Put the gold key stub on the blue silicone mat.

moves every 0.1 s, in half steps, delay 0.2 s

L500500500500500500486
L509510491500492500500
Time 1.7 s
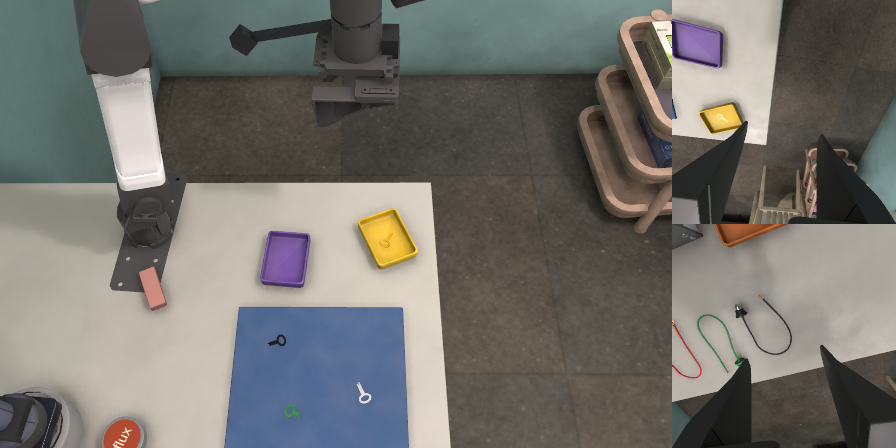C560 R499667210498600501509499600075 L493656390499600499508501600075

L520526477502478498485
L535542459504462496500
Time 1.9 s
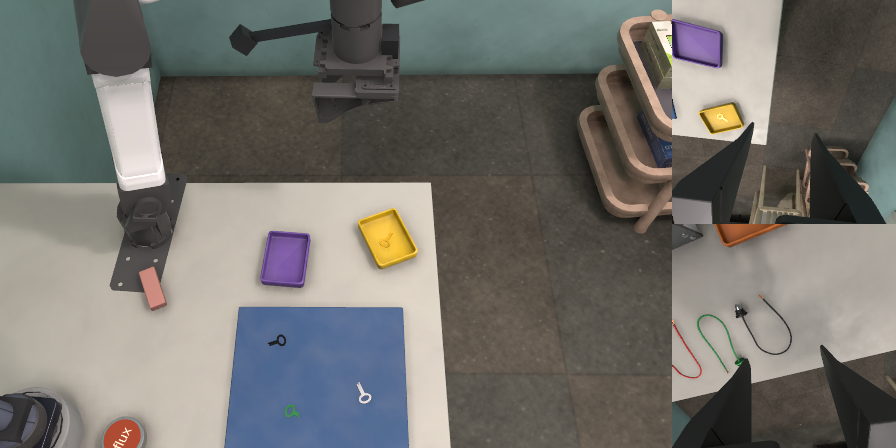C560 R499667210498600501509499600075 L493656389499600499508501600061

L547554441504450496486
L553560432504442496500
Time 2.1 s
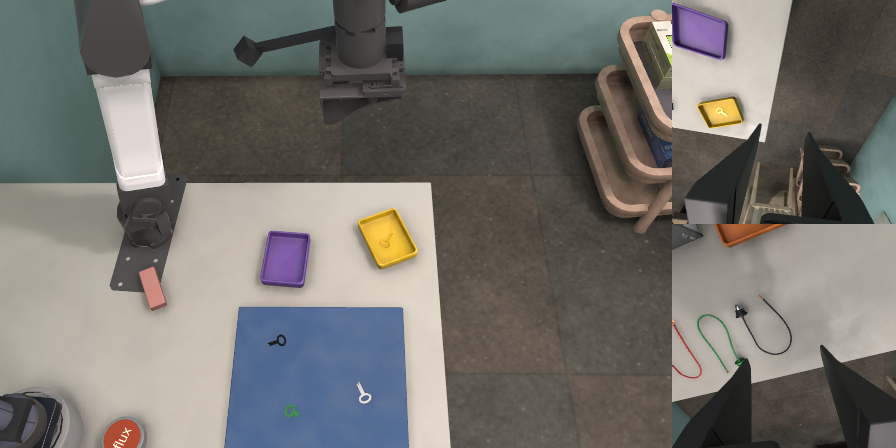C560 R499667210498600501509499600075 L495658387501600500499500600048

L554566430506440494486
L554574428506440494500
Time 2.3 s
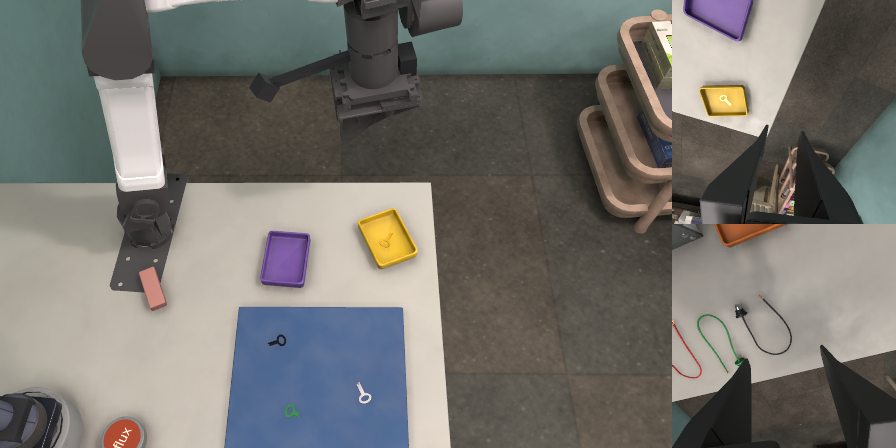C560 R499667210498600501509499600075 L500662381503600501481500598034

L554580430506440494500
L547582439506440494500
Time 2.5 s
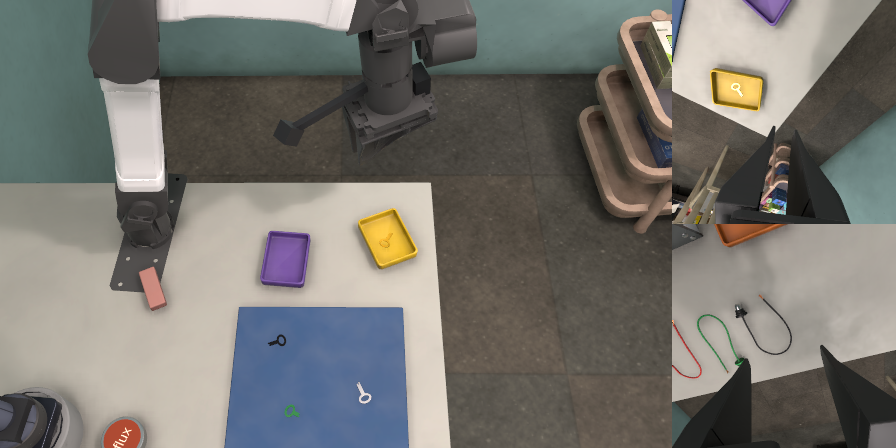C560 R499667210498600501509499600075 L506668374505600504461499592020

L538580451506440494500
L525568466506444494500
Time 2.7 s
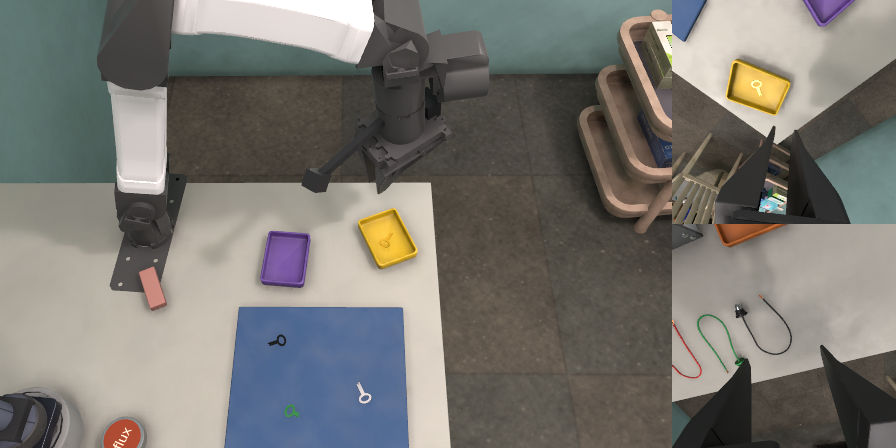C560 R499667210498600501509499600075 L511675367507600506443499582020

L516552479504454496497
L507534491504470498500
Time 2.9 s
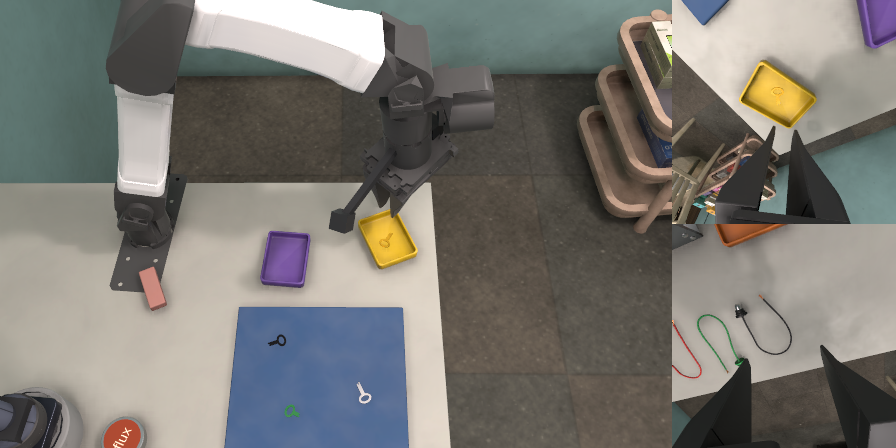C560 R499667210498600501509499600075 L514682363508599510428499569020

L502522496502484500500
hold
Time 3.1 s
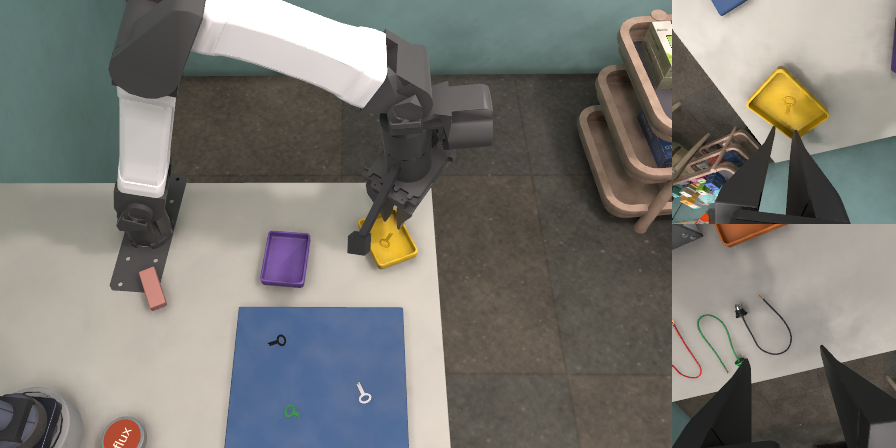C560 R499667210498600501509499600075 L516685361508599511419500558017

L498514500502498502500
hold
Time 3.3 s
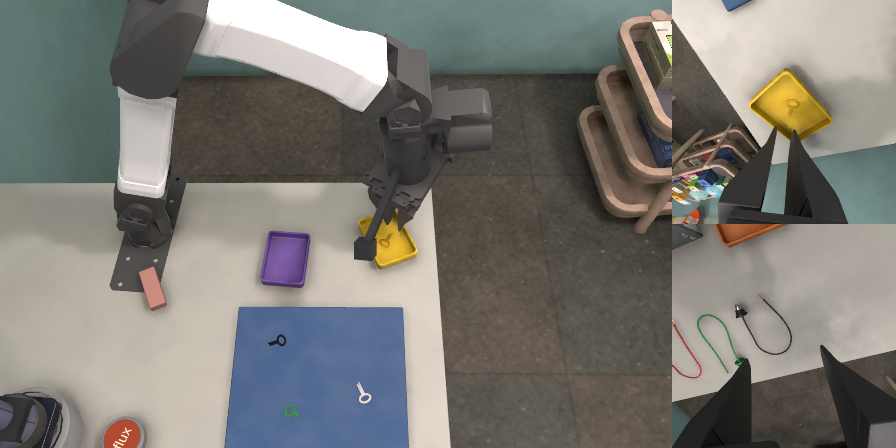C560 R499667210498600501509499600075 L516686361508599512417500555017

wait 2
L496512500502498498500
L494516500
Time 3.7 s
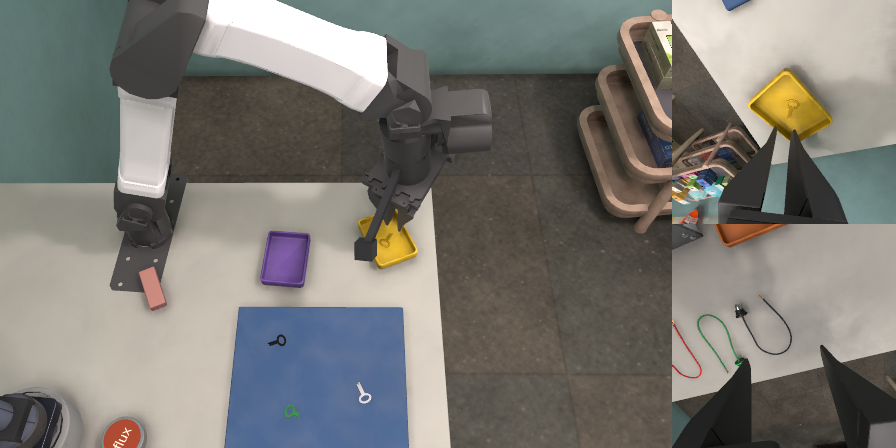C560 R499667210498600501509499600075 L516686361508599512417500555017

L492526499504496500500
L494530498506496502500
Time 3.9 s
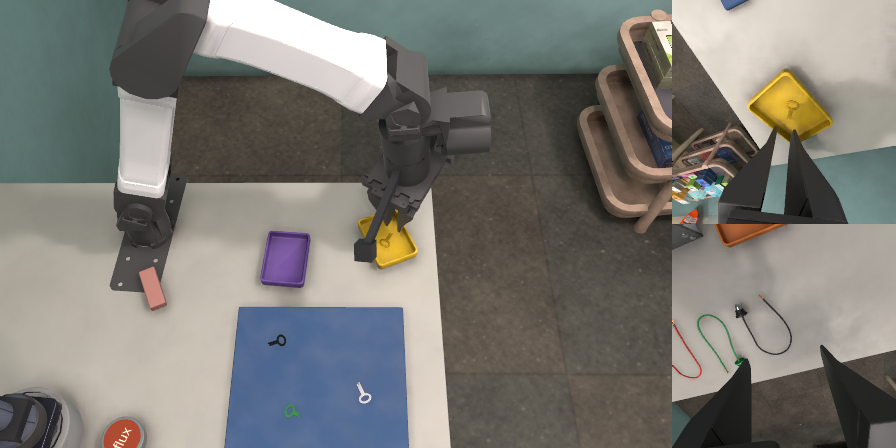C560 R499667210498600501509499600075 L516687361508599513416500555017

L496530498
L498530500504498502500
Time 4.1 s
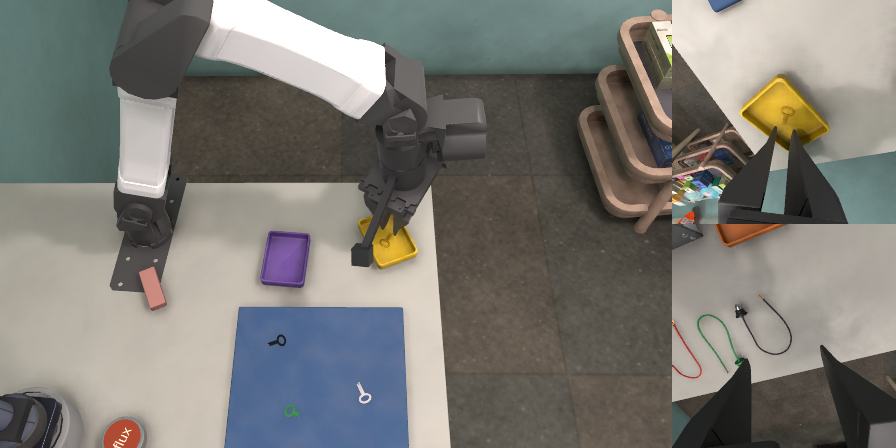C560 R499667210498600501509499600075 L514689361507599514416499554017

L498530502
L498530500
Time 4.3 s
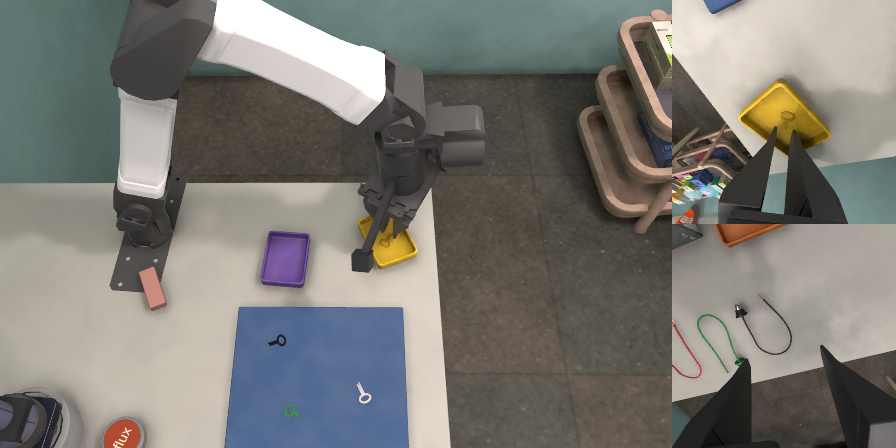C560 R499667210498600501509499600075 L514691361507599515416498554017

L496524500
hold
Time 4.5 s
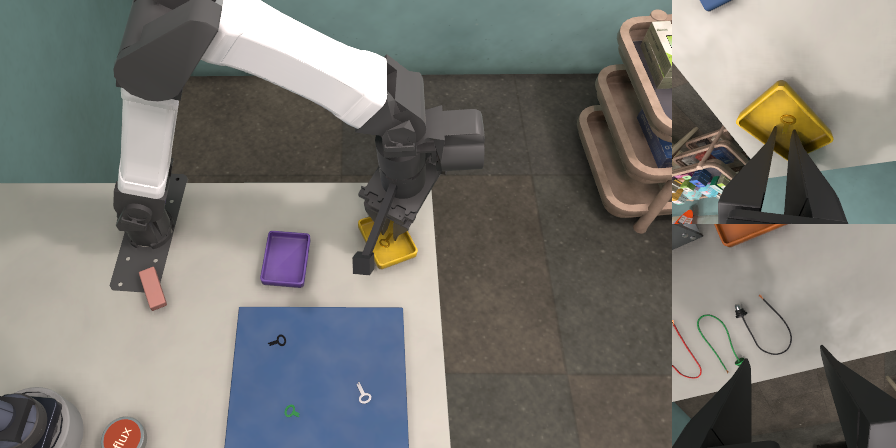C560 R499667210498600501509499600075 L515692361507599515415498553017

hold
L496522500502498502484
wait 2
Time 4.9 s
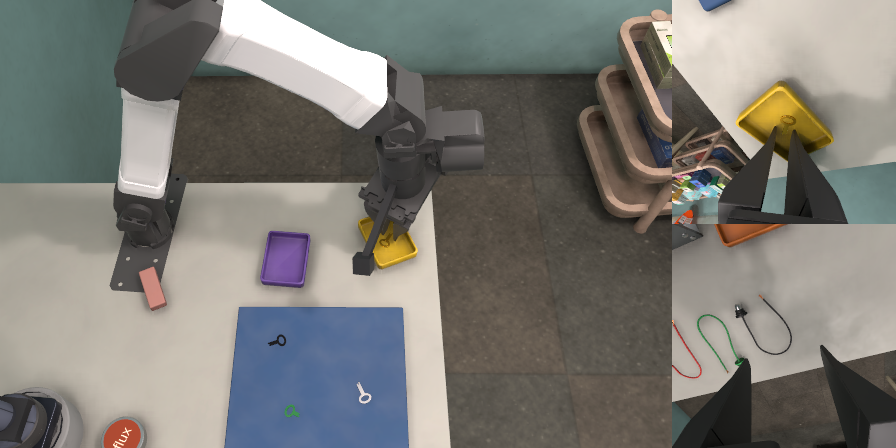C560 R499667210498600501509499600075 L515692361507599515416498553017

hold
hold
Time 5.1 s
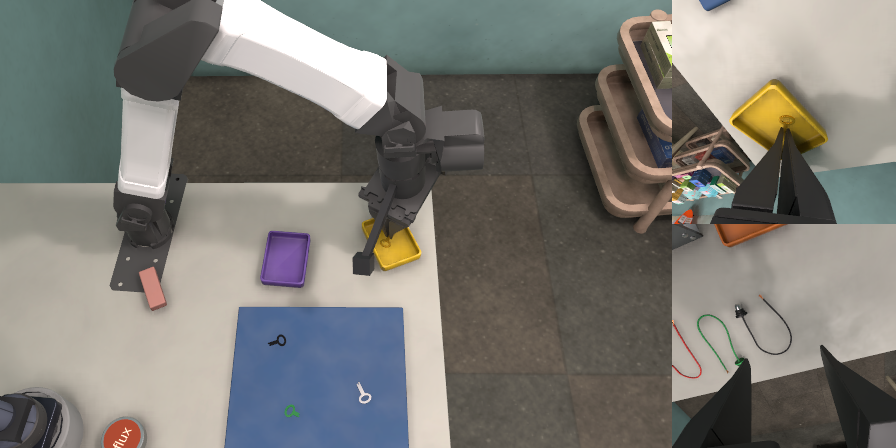C560 R499667210498600501509499600075 L515692361507599515415498553004

hold
L502492500502500498500
L508462499500500496500
L507438489
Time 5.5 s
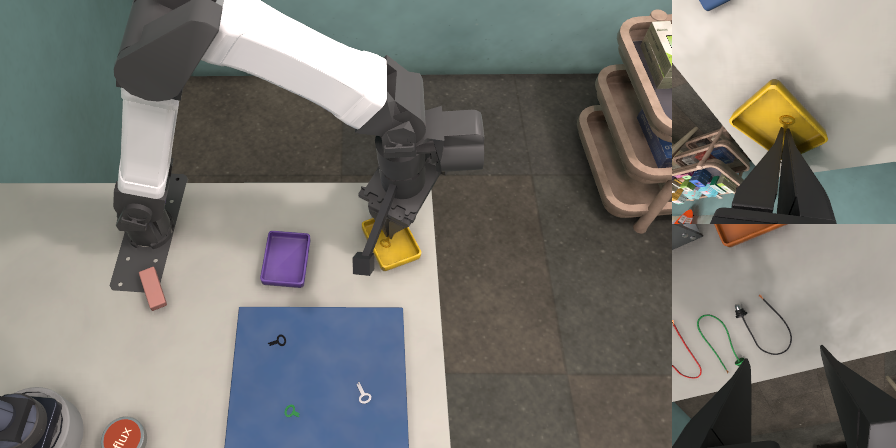C560 R499667210498600501509499600075 L515692361507599515415498553004

L506424472501500492500
L500428446
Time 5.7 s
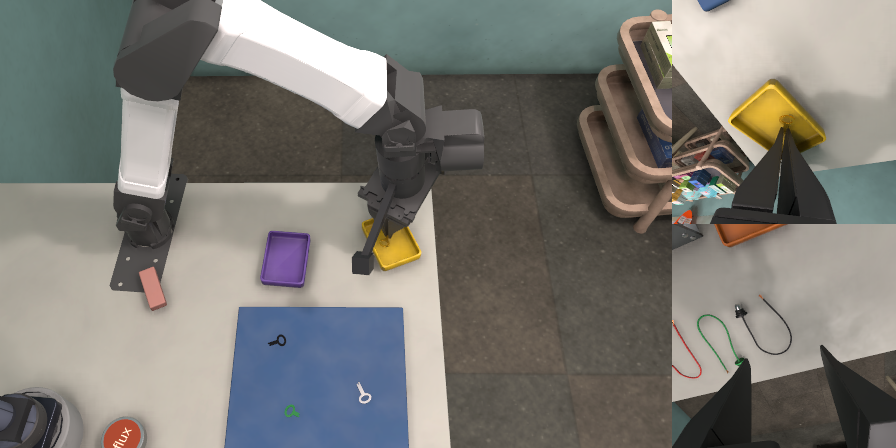C560 R499667210498600501509499600075 L514690361506599515416497553004

L490442423
L481462408
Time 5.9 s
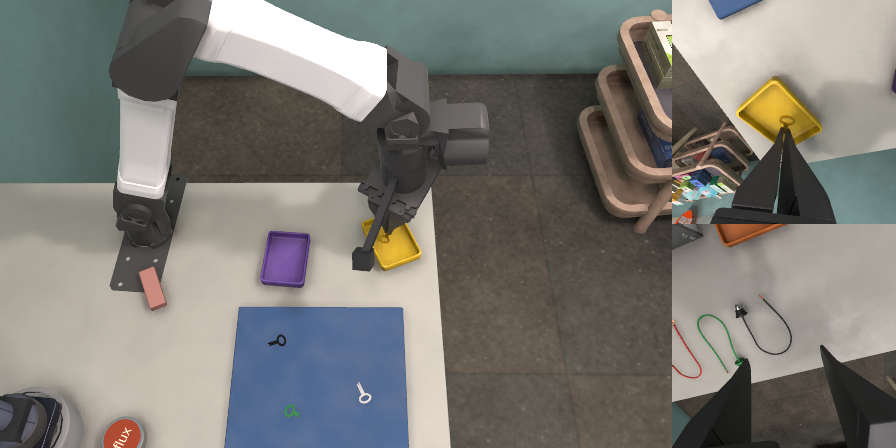C560 R499667210498600501509499600075 L514686359506599515416497554004

L477480404500498498500
L476496402500498500500
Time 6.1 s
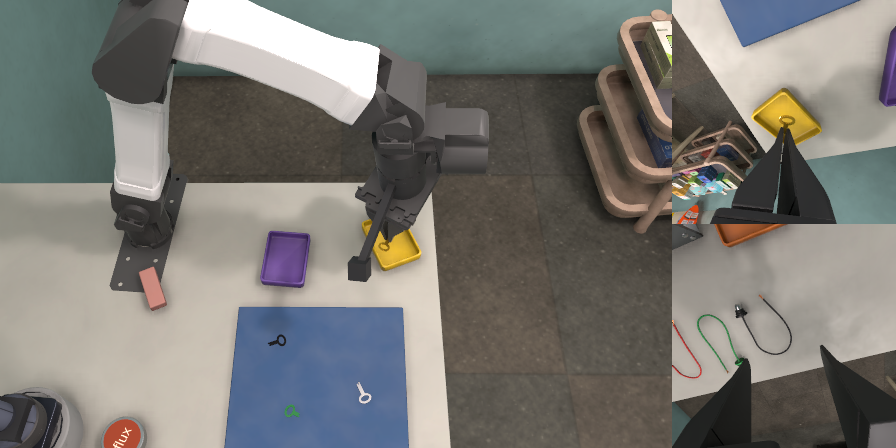C560 R499667210498600501509499600075 L513681351508599515416499554004

L477510404502498502500
L479532414
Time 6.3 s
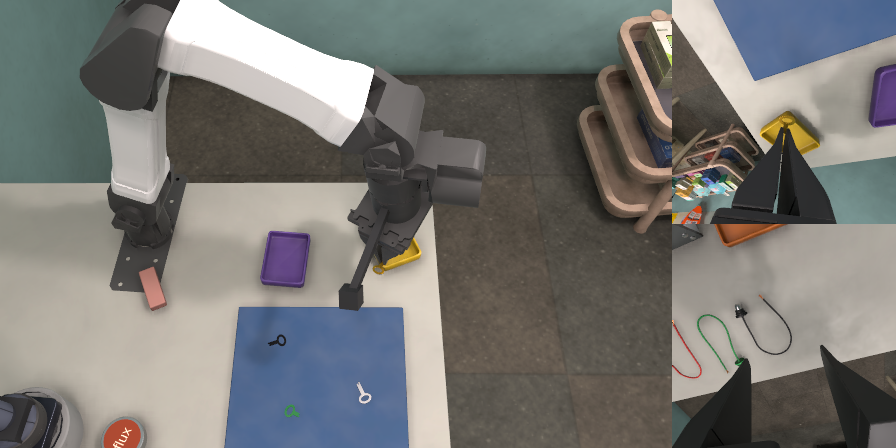C560 R499667210498600501509499600075 L510680340508599514416499554004

L478552426
L484558451
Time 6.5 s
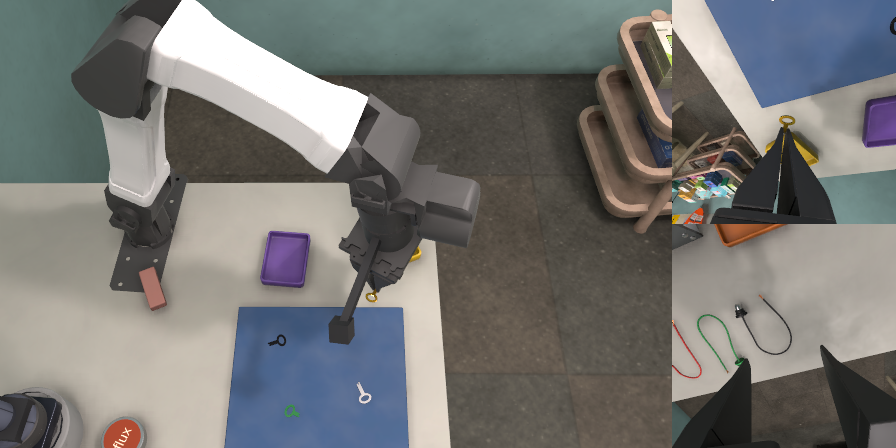C560 R499667210498600501509499600075 L508680333508599514416499554004

L488558475
L493548489
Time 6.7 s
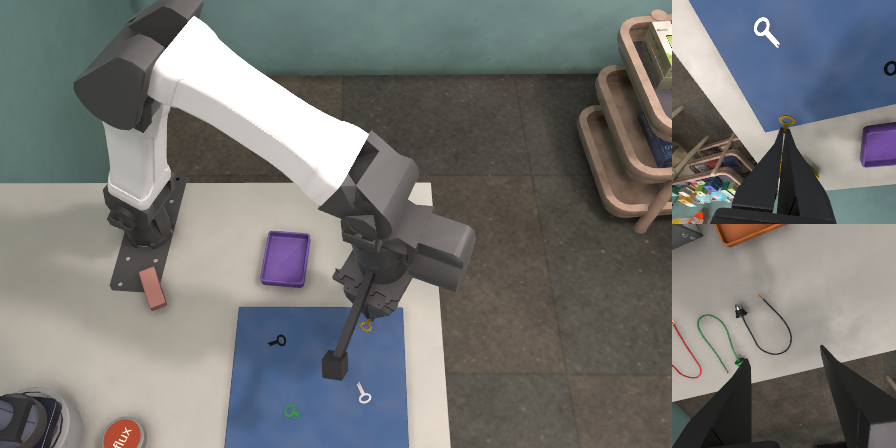C560 R499667210498600501509499600075 L507684325508599514416499554004

L496538498
L498530502
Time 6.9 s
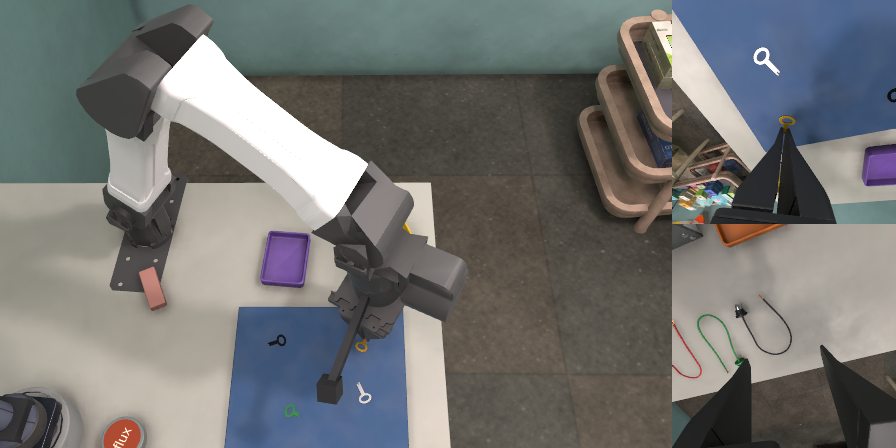C560 R499667210498600501509499600075 L505689321508599514416499554004

L498528502
L498522502
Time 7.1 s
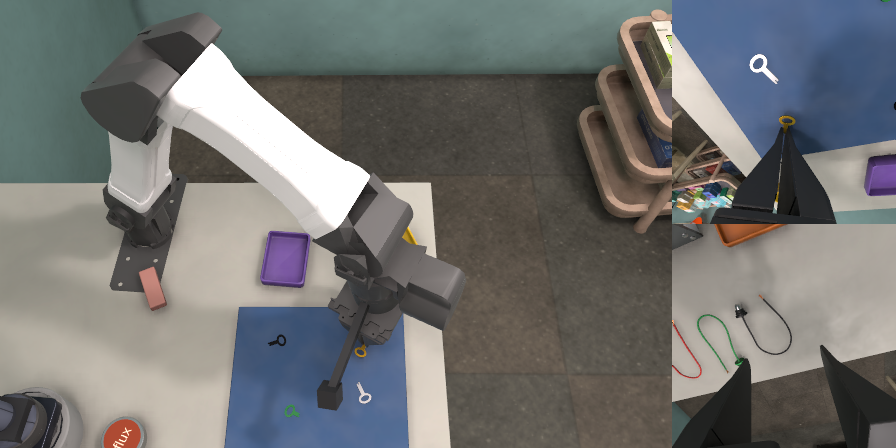C560 R499667210498600501509499600075 L505691321507599514415499553004

L498522502
hold
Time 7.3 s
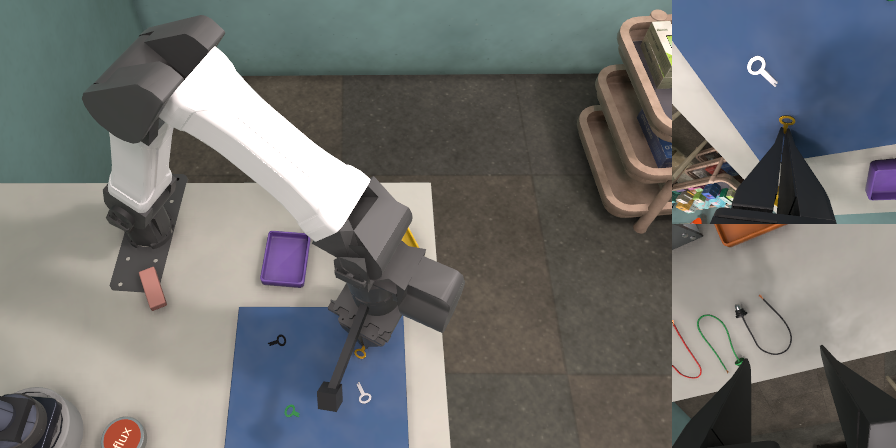C560 R499667210498600501509499600075 L505692321507599514415499553004

hold
L498522502504500502511
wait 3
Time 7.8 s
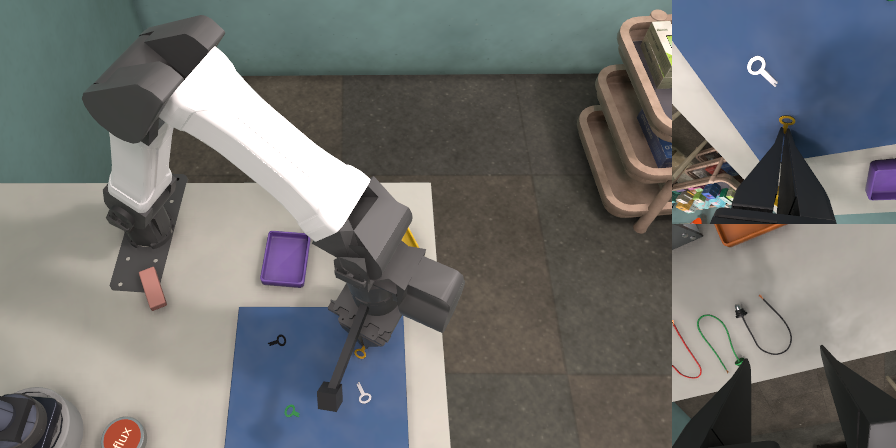C560 R499667210498600501509499600075 L505692321507599514416499554008

L498506502502500500500
L502476500500500498500
L502450500500500496514
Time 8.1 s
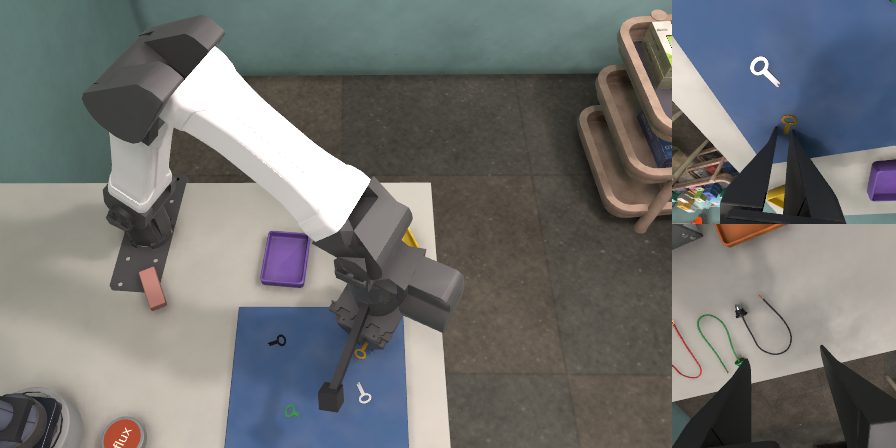C560 R499667210498600501509499600075 L506692321508599514415499553015

L500428500
L498414502496500494518
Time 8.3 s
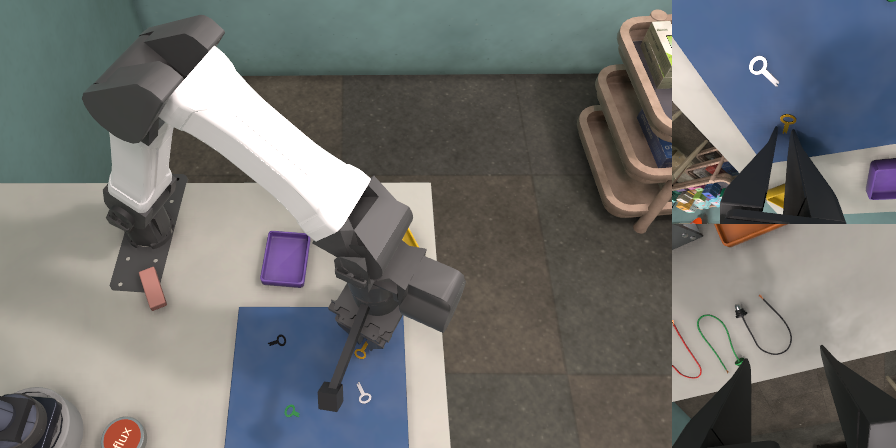C560 R499667210498600501509499600075 L505691321507599514415498553016

L489406507
L477408512498500494516
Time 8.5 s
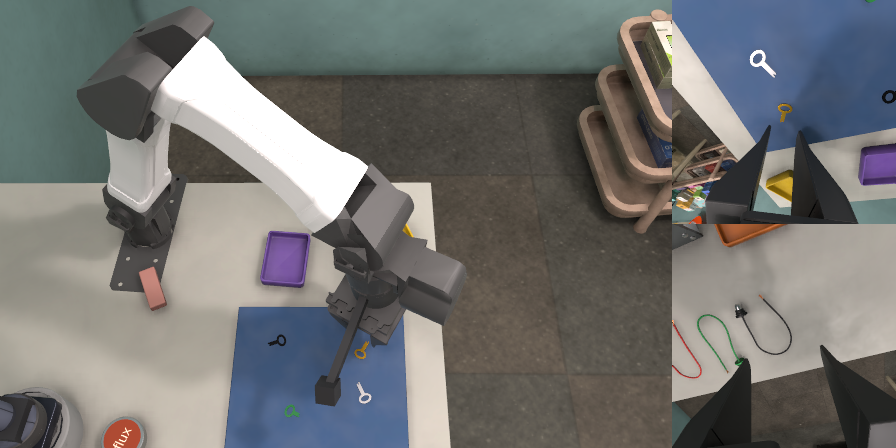C560 R499667210498600501509499600075 L504683322507599514415498553044

L469418518
L466434521500500498516
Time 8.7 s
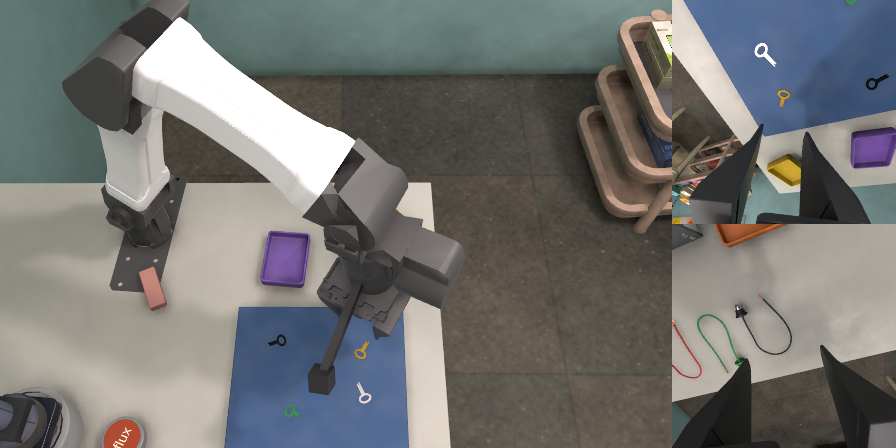C560 R499667210498600501509499600075 L503677323508599514415500553055

L468450520500500500500
L477464516
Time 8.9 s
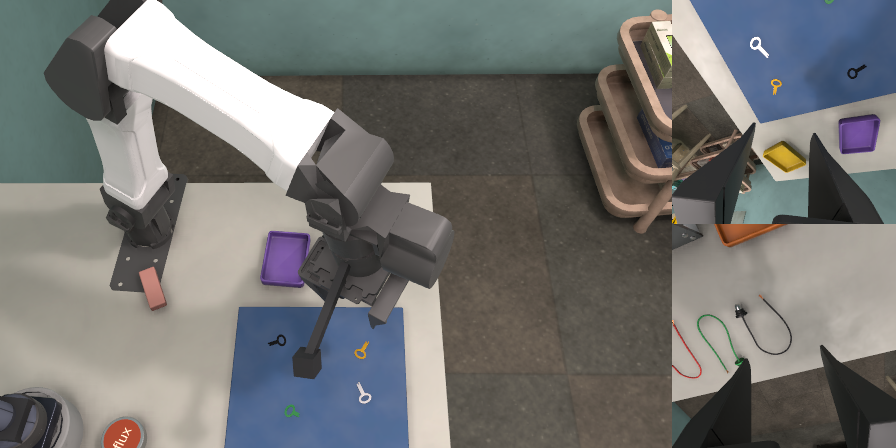C560 R499667210498600501509499600075 L500671324509599514415500553071

L487476509
hold
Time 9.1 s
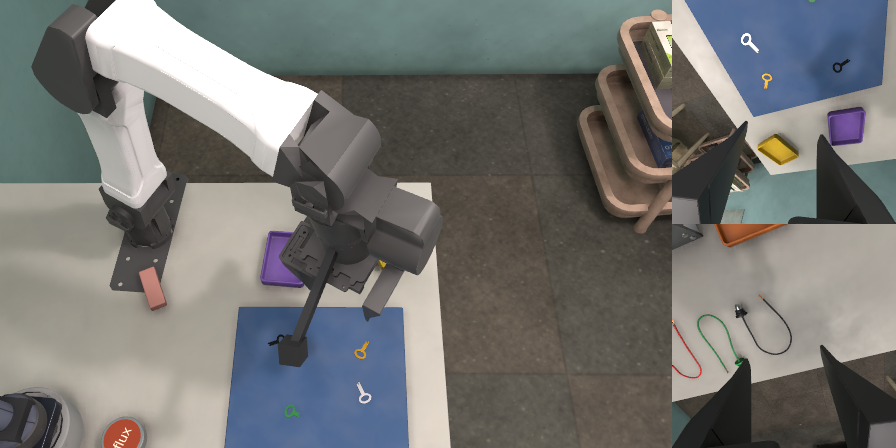C560 R499667210498600501509499600075 L497668326508599514415499553075

hold
hold
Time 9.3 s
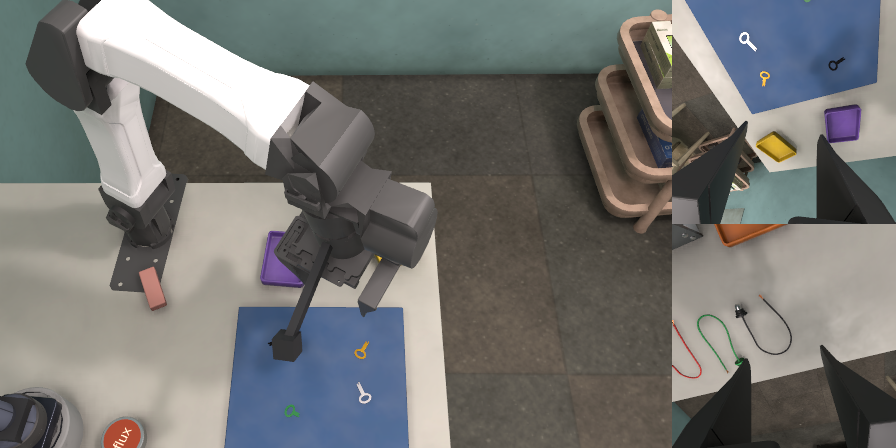C560 R499667210498600501509499600075 L496666326508599514415500553075

hold
hold
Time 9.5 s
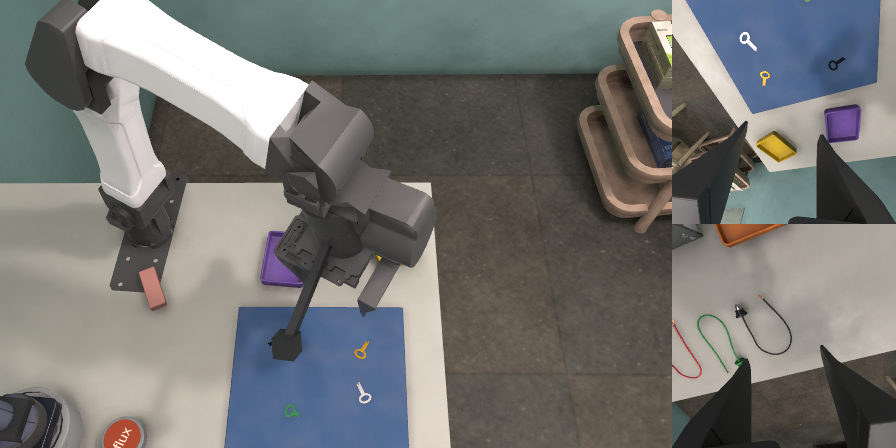C560 R499667210498600501509499600075 L496666326508599514415500553075

hold
hold
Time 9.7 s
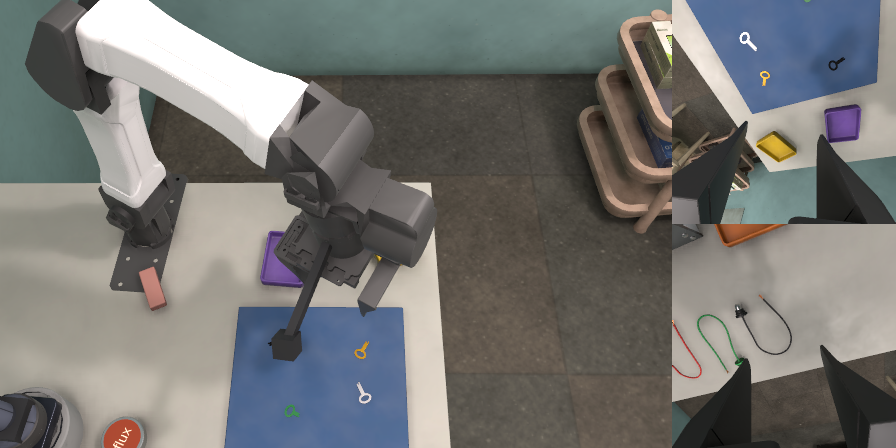C560 R499667210498600501509499600075 L496666326508599514415500553075

hold
hold
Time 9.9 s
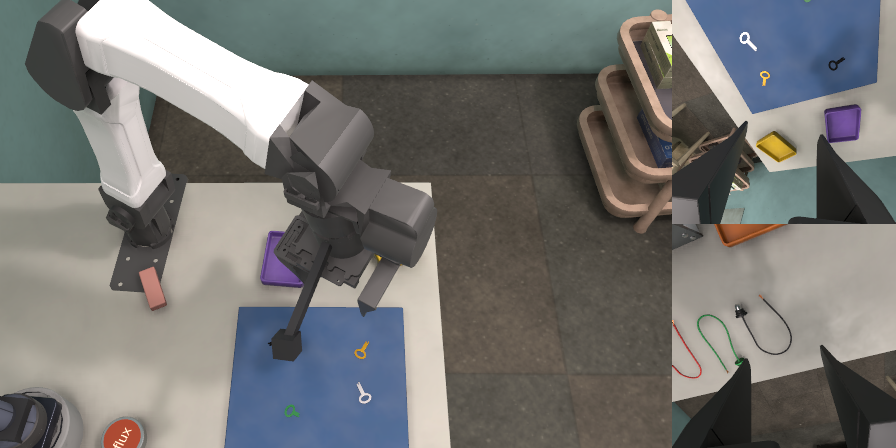C560 R499667210498600501509499600075 L496666326508599514415500553075

hold
hold
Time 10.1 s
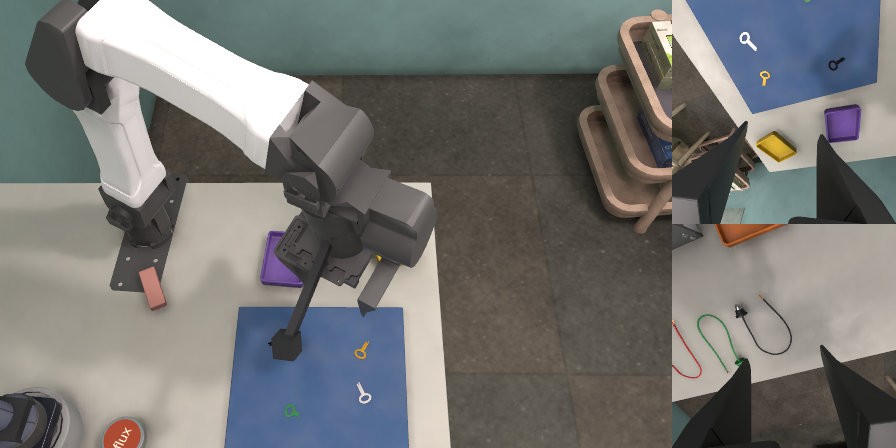C560 R499667210498600501509499600075 L496666326508599514415500553075

done
